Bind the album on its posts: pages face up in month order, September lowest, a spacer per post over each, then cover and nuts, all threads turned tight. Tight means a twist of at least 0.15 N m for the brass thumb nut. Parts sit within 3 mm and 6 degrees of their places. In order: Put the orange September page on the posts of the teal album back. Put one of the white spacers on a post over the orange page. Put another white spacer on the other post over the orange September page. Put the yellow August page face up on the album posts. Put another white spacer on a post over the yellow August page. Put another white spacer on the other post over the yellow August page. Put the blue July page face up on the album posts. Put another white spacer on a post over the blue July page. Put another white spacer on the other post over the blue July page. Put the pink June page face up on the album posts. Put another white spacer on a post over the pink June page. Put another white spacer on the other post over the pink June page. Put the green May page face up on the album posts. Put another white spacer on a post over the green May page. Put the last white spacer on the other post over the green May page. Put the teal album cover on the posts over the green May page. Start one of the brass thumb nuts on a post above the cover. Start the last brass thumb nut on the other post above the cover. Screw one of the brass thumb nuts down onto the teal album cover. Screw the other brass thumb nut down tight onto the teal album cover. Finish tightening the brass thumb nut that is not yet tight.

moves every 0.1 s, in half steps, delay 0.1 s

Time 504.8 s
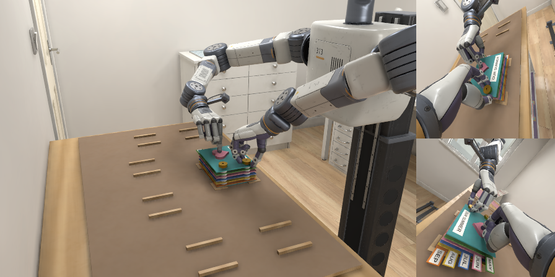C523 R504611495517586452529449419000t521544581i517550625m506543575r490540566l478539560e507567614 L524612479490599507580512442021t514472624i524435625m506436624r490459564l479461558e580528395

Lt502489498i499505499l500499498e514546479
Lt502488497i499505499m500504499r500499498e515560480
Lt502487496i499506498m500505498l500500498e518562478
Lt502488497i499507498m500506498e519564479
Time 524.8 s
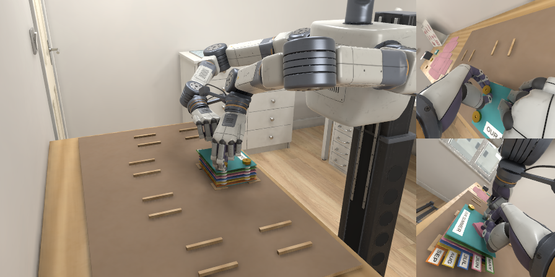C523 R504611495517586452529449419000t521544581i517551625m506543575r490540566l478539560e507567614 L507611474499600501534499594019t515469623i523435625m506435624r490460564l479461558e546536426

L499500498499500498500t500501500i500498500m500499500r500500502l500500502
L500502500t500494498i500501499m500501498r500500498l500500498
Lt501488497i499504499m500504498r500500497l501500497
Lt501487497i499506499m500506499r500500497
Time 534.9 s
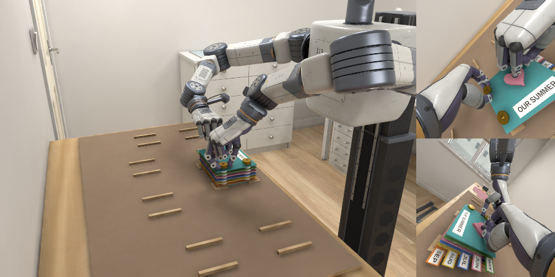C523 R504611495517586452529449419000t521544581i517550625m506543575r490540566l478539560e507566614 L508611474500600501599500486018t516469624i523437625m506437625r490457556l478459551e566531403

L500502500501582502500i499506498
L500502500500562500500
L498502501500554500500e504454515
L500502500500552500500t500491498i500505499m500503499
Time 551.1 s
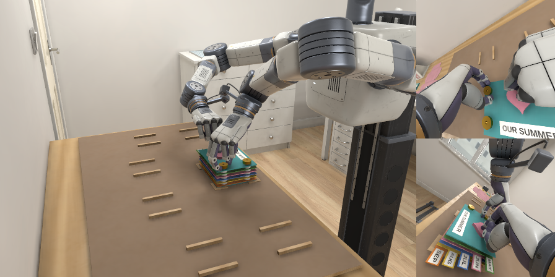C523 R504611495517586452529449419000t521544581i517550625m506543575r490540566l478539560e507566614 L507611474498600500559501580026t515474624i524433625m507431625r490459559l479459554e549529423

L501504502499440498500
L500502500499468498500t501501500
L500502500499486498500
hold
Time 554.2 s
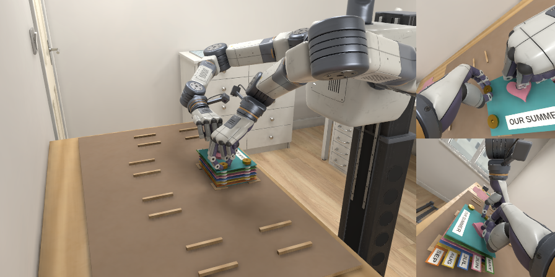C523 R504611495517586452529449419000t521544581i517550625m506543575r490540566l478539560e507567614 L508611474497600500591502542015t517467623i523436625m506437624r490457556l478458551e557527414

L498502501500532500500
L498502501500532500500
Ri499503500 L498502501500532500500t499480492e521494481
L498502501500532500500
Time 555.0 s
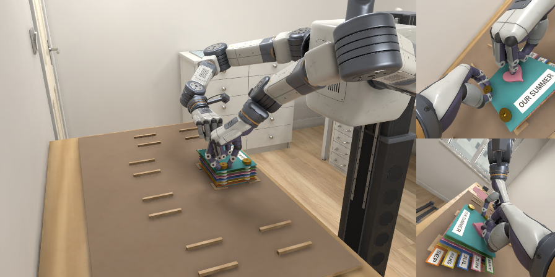C523 R504611495517586452529449419000t521544581i517550625m506543575r490540566l478539560e507566614 L508611474497600501600503500015t517467623i523436625m506437624r490457556l478458551e565526405

hold
hold
hold
L498502501500508500500
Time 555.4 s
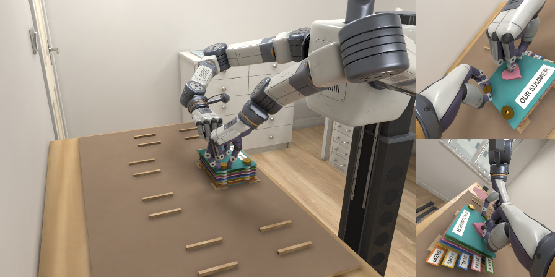C523 R504611495517586452529449419000t521544581i517550625m506543575r490540566l478539560e507566614 L508611474497600501600503497015t517467623i523436625m506437624r490457556l478458551e566526405

L498502501500516500500e509494495
L498502501500522500500
L498502501500528500500
L498502501500532500500
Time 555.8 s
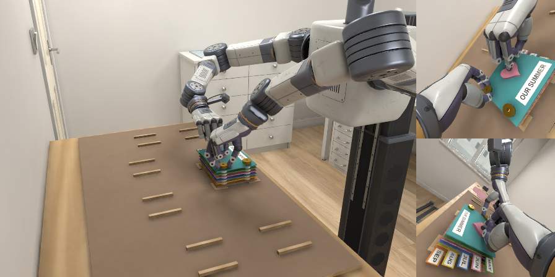C523 R504611495517586452529449419000t521544581i517550625m506543575r490540566l478539560e507567614 L508611473497600501599503485015t517467623i523436625m506437624r490457556l478458551e568525404

L498502501501532502500
L498502501501532502500e514508486
L498502501500532500500t498479493i499510497m500510496e513514484
L498502501500532500500e511514488
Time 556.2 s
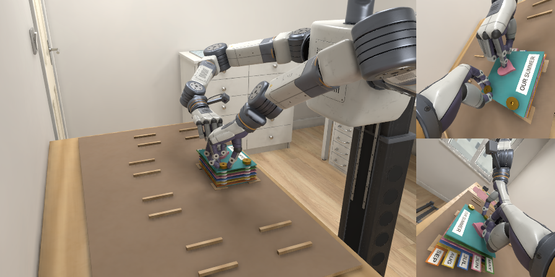C523 R504611495517586452529449419000t521544581i517551625m506543575r490540566l478539560e507566614 L508611473497600502593504462015t517467623i523436625m506437624r490457556l478458551e571525401

L498502501500532500500e508508494
L498504501500532500500e505504496
L498504501500532500500e503504495
L498504501500532500500e502508496
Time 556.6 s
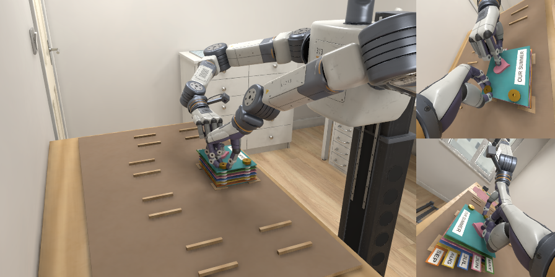C523 R504611495517586452529449419000t521544581i517550625m506543575r490540566l478539560e507567614 L508611473497600502580503440015t516467624i524437625m506437624r490457556l478458551e573526400

L498504501500532500500e502518493
L498504501500532500500e504534486
L498504501502532499500
L498502501502532499500
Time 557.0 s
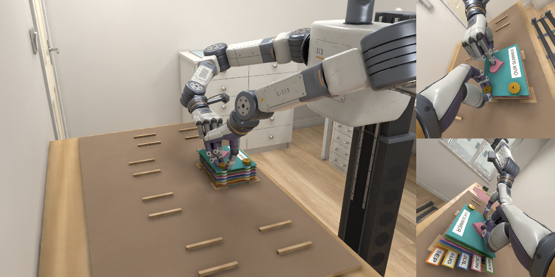C523 R504611495517586452529449419000t521544581i517551625m506543575r490540566l478539560e507566614 L508611473498600502566503425015t516468624i524437625m506438624r490457556l478458551e574531398

L500502503500534500500
L500502503500534500500
L501502502502532499500
L501502502502530499500
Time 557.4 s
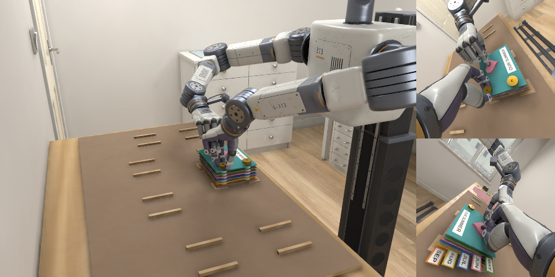C523 R504611495517586452529449419000t521544581i517550625m506543575r490540566l478539560e507566614 L507611473498600503547503412015t516468624i524437625m506438624r490457556l478458551e574539396

L500502503500530500500
L500502503500524500500
L501502502502516499500
L501502502502508499500
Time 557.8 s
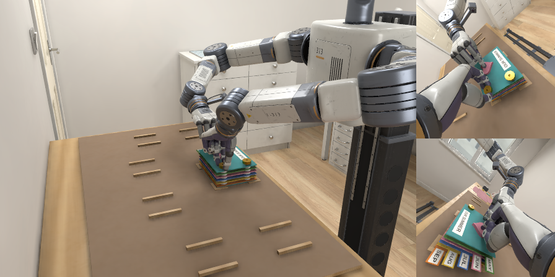C523 R504611495517586452529449419000t521544581i517551625m506543575r490540566l478539560e507566614 L507611473498600504529504404015t516468624i524437625m506438624r490457556l478458551e572544396

hold
L501502502499502498500
hold
hold
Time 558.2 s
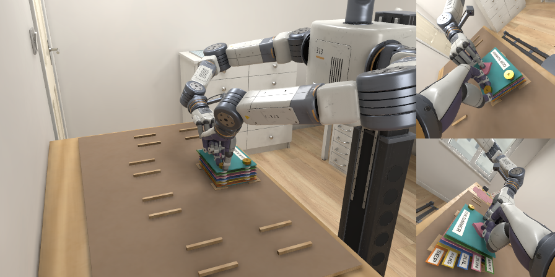C523 R504611495517586452529449419000t521544581i517551625m506543575r490540566l478539560e507566614 L507611473499600503528504404015t516468624i524437625m506438624r490457556l478458551e572544397

L501502502500508500500e495498504
L500502503500516500500t500478491i498508497
L500502503502522499500
L501502502502528499500
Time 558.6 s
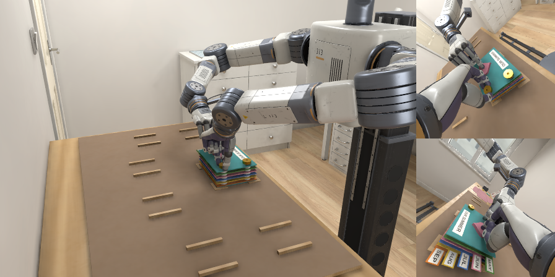C523 R504611495517586452529449419000t521544581i517551625m506543575r490540566l478539560e507567614 L507611473499600503519504402015t516468624i523437625m506438624r490457556l478458551e571545398

L501502502500532500500
L500502503500534500500
L501502504499534498500
L502502503499532498500t496479492i499510497e475508517
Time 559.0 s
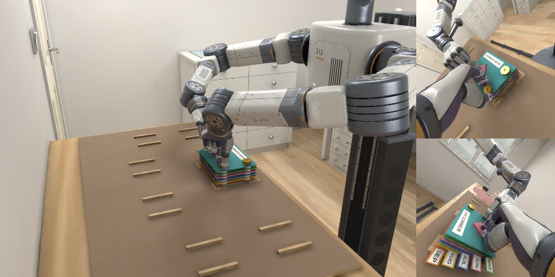C523 R504611495517586452529449419000t521544581i517551625m506543575r490540566l478539560e507567614 L507612473499600504499504400015t518467623i523436625m506438624r490457556l478458551e567548400

L501502502500532500500
L501502502500534500500
L501502502500534500500
L501502502499532498500e475500520
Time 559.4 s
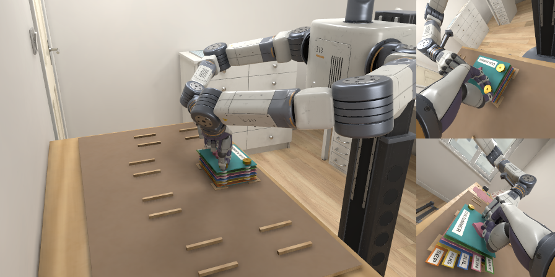C523 R504611495517586452529449419000t521544581i517551625m506543575r490540566l478539560e507566614 L507612473500600503476503403015t518467623i524437625m506438624r490457556l478458551e562550404

L501502502499532498500
Ri500503500 L501502502499534498500
L501502502500534500500
L501502502500534500500
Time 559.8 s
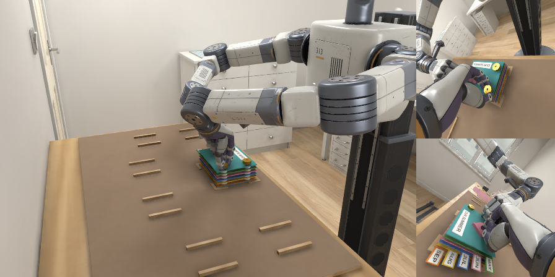C523 R504611495517586452529449419000t521544581i517551625m506543575r490540566l478539560e507566614 L507611473500600503454503411015t518467623i524437625m506438624r490457556l478458551e558550408

L501502502500532500500
Ri499503500 L501502502499534498500e479498525
Ri499503500 L503502500499534498500t495479492
Ri499503500 L503502500499532498500
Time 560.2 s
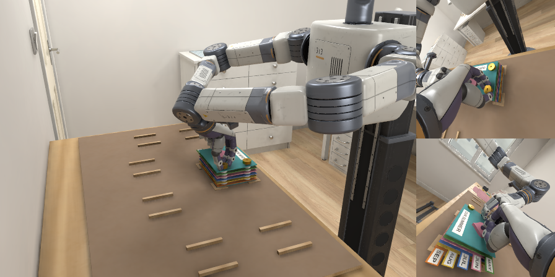C523 R504611495517586452529449419000t521544581i517550625m506543575r490540566l478539560e507566614 L507611473501600503433503426015t518467623i524437625m506438624r490457556l478458551e553550413

L503502500500532500500
L503502500500530500500
L503502500499524498500
L502502499499516498500
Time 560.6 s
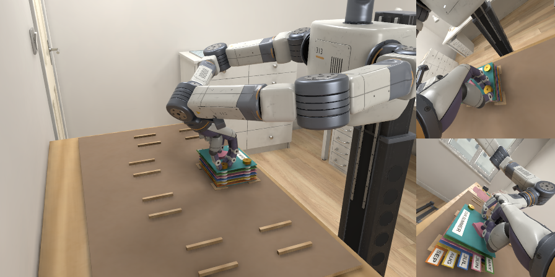C523 R504611495517586452529449419000t521544581i517550625m506543575r490540566l478539560e507566614 L507611474501600503421502439015t518467623i524437625m506438624r490457556l478458551e550551417

L502502499499510498500
hold
Lt494479492i499509498
hold
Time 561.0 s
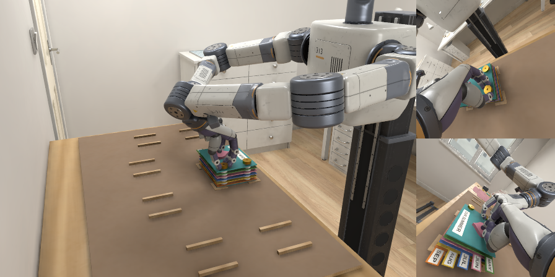C523 R504611495517586452529449419000t521544581i517551625m506543575r490540566l478539560e507566614 L507611474502600502417502444015t518467623i524437625m506438624r490457556l478458551e549551418

L502502499500502500500
L503502500500508500500e495492504
L502502499500516500500
L500502500499524498500
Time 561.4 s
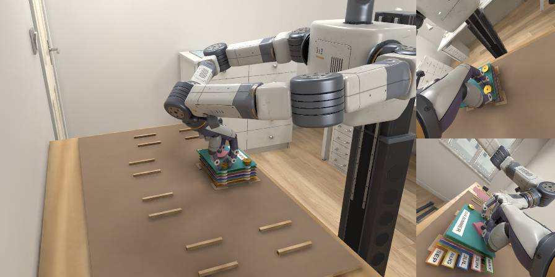C523 R504611495517586452529449419000t521544581i517550625m506543575r490540566l478539560e507567614 L507611474501600502415502448015t517468624i525437625m506438624r490457556l478458551e548550419

L500502500499528498500
L502502499500532500500
L502502499500534500500
L502502499500534500500
